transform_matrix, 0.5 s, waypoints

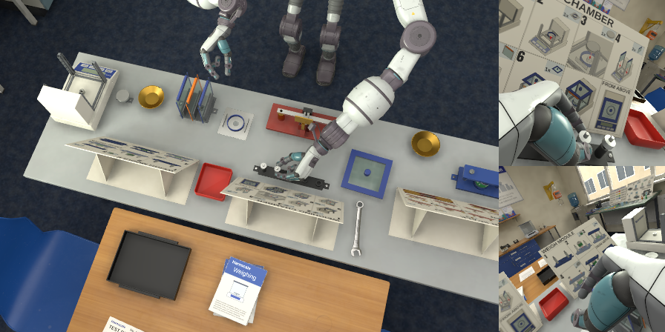R 729 -206 253, 67 46 -58, 57 -82 1, 10, tips 21 36 154, 24 79 155, 9 55 93. L 972 84 55, 13 -81 -57, -98 -18 3, 7, tips 21 -38 153, 23 -77 155, 9 -54 85. Base. Camera 1622 269 1933, -32 -15 -94, -28 96 -6
right matrix: 0.472 0.574 0.669 0.729 0.342 -0.819 0.461 -0.206 0.812 0.011 -0.583 0.253; gripper: 0.010; thumb: 0.021 0.036 0.154; index: 0.024 0.079 0.155; middle: 0.009 0.055 0.093
left matrix: 0.124 -0.983 0.133 0.972 -0.560 -0.180 -0.809 0.084 0.819 0.026 -0.573 0.055; gripper: 0.007; thumb: 0.021 -0.038 0.153; index: 0.023 -0.077 0.155; middle: 0.009 -0.054 0.085
base: 0.000 0.000 0.000

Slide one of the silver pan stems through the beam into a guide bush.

right index: 0.024 0.080 0.155; middle: 0.009 0.055 0.092
left matrix: 0.124 -0.983 0.132 0.962 -0.560 -0.180 -0.809 0.090 0.819 0.026 -0.573 0.099; gripper: 0.000; thumb: 0.022 -0.049 0.150; index: 0.025 -0.066 0.152; middle: 0.009 -0.054 0.079
